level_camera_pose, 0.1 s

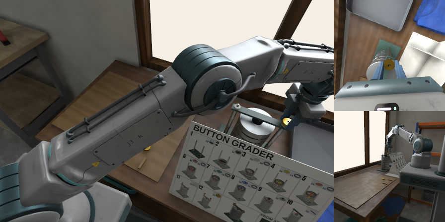R 393 508 367, 0 100 0, -1 0 -100, 29. Base. Camera 753, 1 78 63, 100 -2 0
R598627342500600500499500400029 B500500500

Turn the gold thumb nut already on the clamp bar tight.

R599627342501600500449501414019
